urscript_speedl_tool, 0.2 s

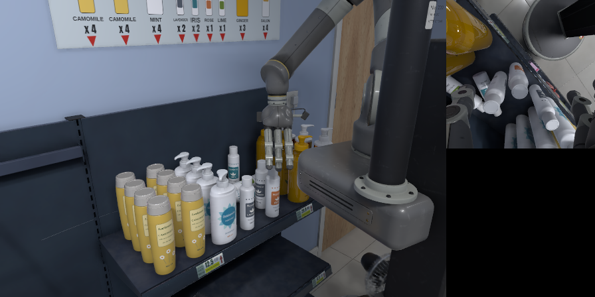R 167 381 983, 0 100 -9, -8 -9 -99, 152, tips 0 -88 178, 30 115 165, 0 89 179, -30 115 164. Base. Camera 601, -1 33 94, 100 3 0

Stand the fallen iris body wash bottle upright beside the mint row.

speedl(in_tool([0.000, 0.000, 0.000, 0.00, 0.00, 0.00]), a=5)
rq_move(0)
set_thumb([0.000, -0.009, -0.007])
set_index([0.000, 0.042, -0.029])
set_middle([0.000, 0.000, 0.000])
set_ring([0.000, 0.033, -0.021])
set_base([0.000, 0.000, 0.00])
